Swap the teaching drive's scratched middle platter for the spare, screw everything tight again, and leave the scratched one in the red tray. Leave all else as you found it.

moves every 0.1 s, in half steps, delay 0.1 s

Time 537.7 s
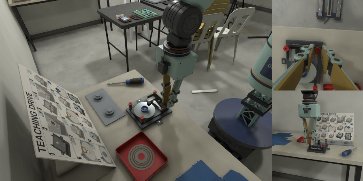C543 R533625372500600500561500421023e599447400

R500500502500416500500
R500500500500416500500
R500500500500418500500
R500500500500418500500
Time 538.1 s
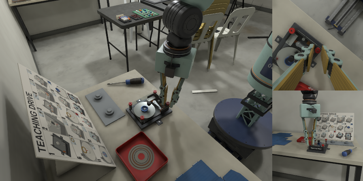C543 R533625372500600500598500478023e599447400

R500500500500418500500
R500500500500420500485
R500500500500444500500
hold
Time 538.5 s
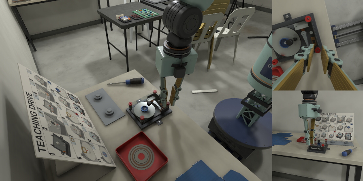C543 R533625372500600500596500529023e599447400

hold
hold
R500500500500500500500
R500500500500502500500
R500500500500528500500
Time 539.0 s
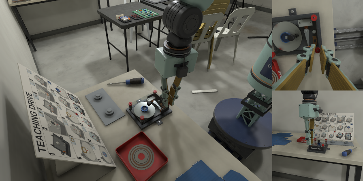C543 R533625372500600500594500533015e599447400

R500500500500560500500
R500500500500580500500
R500500500500584500500
R500500500500582500500
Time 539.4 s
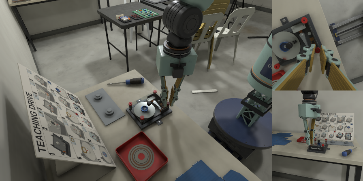C543 R533625372500600500599500489015e599447400

R500500500500582500500
R500500500500582500500
R500500500500584500500
R500500500500584500500
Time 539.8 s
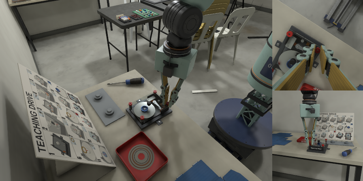C543 R533625372500600500575500434015e599447400

R500500500500582500500
R500500500500582500500
R500500500500584500500
R500500500500584500500
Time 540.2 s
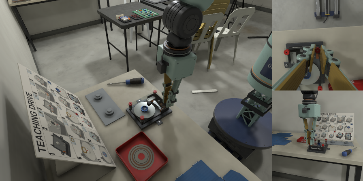C543 R533625372500600500522500403015e599447400

R500500500500582500500
R500500500500582500500
R500500500500584500500
R500500500500584500500
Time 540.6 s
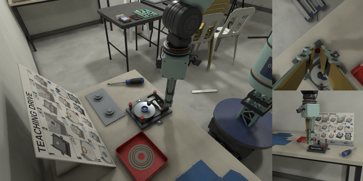C543 R533625372500600500462500408015e599447400

R500500500500582500500
R500500500500582500500
R500500500500584500500
R500500500500584500500
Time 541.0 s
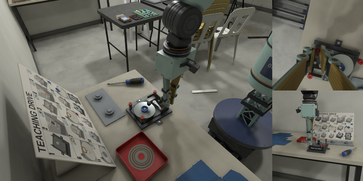C543 R533625372500600500411500454015e599447400

R500500500500582500500
R500500500500582500500
R500500500500584500500
R500500500500586500500
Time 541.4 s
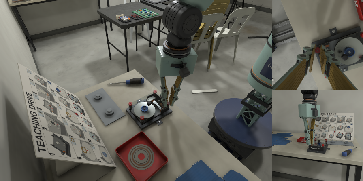C543 R533625372500600500400500505015e599447400

R500500500500586500500
R500500500500584500500
R500500500500584500500
R500500500500574500500
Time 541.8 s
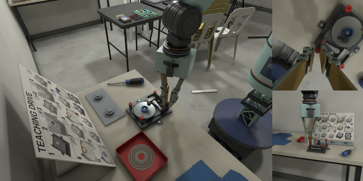C543 R533625372500600500422500562015e599447400

R500500500500544500500
R500500500500514500513
hold
hold
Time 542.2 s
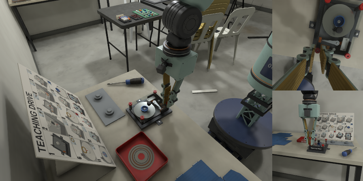C543 R533625372500600500441500581016e599447400

hold
hold
hold
R500470500
R502436500500500500540
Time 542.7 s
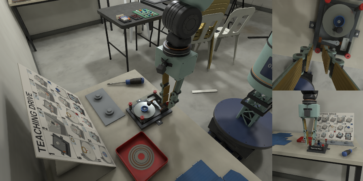C543 R533624372500600500441500581028e599446401

R506404502500500500540
R512398505500500500540
R525394512500500500540
R537396517500500498540
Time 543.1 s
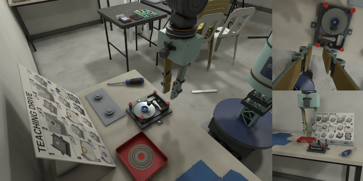C543 R535605372499600499441500581046e611432406

R537412517502500498537
R531434514
R520464507
R506488502
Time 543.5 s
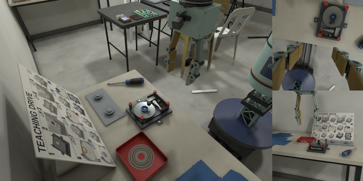C543 R542587376498600500441499581090e622422410

R498502500500500496500
R498502500
hold
hold
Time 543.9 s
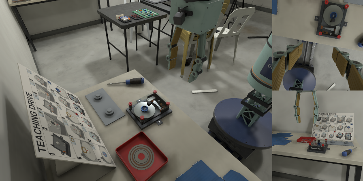C543 R542587376500600500441500581090e621422410

hold
hold
hold
hold
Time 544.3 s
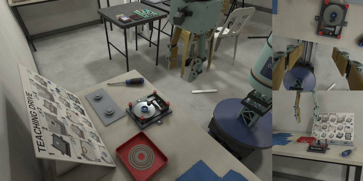C543 R542588376500600500441500581090e621422410

hold
hold
hold
hold
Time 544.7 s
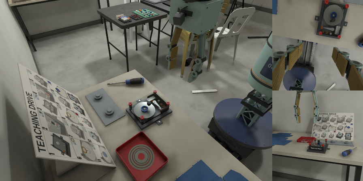C543 R542588376500600500441500581090e621422410

done
